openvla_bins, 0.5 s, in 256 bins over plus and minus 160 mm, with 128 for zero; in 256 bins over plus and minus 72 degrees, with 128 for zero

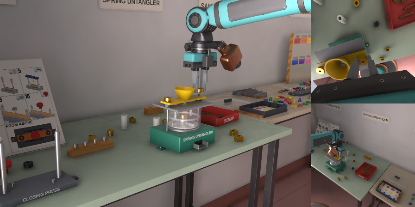R 146 -51 1200, -2 97 23, 79 -13 60, 24. Camera 396, 2 -97 -23

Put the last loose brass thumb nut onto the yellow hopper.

127 134 129 128 128 128 32
